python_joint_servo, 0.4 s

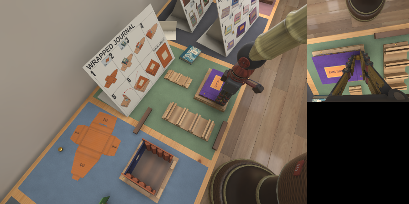R joints 12 30 37 92 0 21 -14, 541 -109 59, 0 0 -100, -3 100 0, 16. Torso joints 335. Base. Camera 551 351 747, 29 -34 -89, -79 -61 -3
arm.servo_j([0.211, 0.517, 0.645, 1.614, -0.003, 0.364, -0.238])
arm.gripper.move(0.016)
torso.move(0.335)
base.move(0.000, 0.000, 0.000)

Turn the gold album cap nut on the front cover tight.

arm.servo_j([0.212, 0.517, 0.649, 1.610, 0.009, 0.366, 0.760])
arm.gripper.move(0.012)
